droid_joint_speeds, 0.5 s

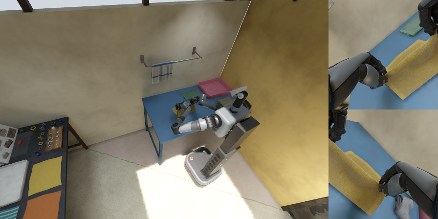R joints 20 17 -39 104 1 -79 43, 568 -50 130, 1 -1 -100, 99 10 1, 0, tips 17 42 123, 25 59 124, 6 58 124, -13 54 121. L joints 32 57 -57 115 23 -62 64, 566 157 133, 2 0 -100, -99 11 -2, 1, tips 17 -41 123, 25 -58 124, 6 -59 125, -13 -53 121. Torso joints 740. Base. Camera -345 946 1469, 56 -35 -75, -48 -87 5

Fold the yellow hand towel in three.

[0.19, -0.07, 0.05, -0.38, 0.14, 0.13, -0.06, 1.00, 0.000, 0.000, 0.000, 0.000, 0.000, 0.000, 0.000, 0.000, 0.000, 0.000, 0.000, 0.000, 0.15, -0.19, -0.04, -0.38, 0.16, 0.08, -0.16, 1.00, 0.000, 0.000, 0.000, 0.000, 0.000, 0.000, 0.000, 0.000, 0.000, 0.000, 0.000, 0.000, 0.000, 0.000, 0.000, 0.000]
